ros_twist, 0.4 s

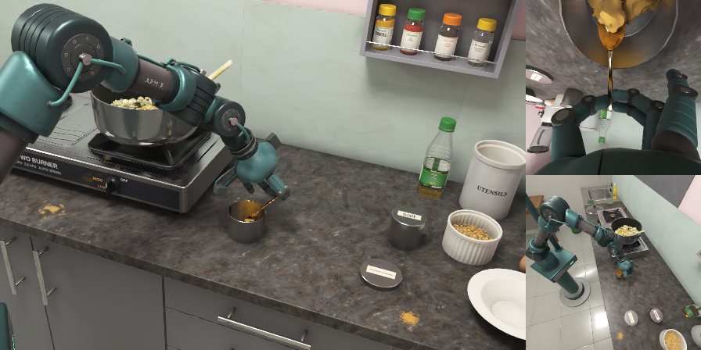R 734 206 87, 56 -5 -83, -8 99 -12, 1, tips 0 -14 129, 35 82 143, 12 5 130, -12 5 131, -35 85 142. Camera 235 -664 749, 39 75 -53, 90 -43 6

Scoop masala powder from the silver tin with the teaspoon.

twist: {linear: {x: -0.039, y: -0.013, z: -0.013}, angular: {x: 0.03, y: -0.09, z: 0.01}}
gripper: {position: 0.000}
thumb: {thumb_x: 0.000, thumb_y: 0.000, thumb_z: 0.000}
index: {index_x: 0.000, index_y: 0.000, index_z: 0.000}
middle: {middle_x: 0.000, middle_y: 0.000, middle_z: 0.000}
ring: {ring_x: 0.000, ring_y: 0.000, ring_z: 0.000}
little: {little_x: 0.000, little_y: 0.000, little_z: 0.000}
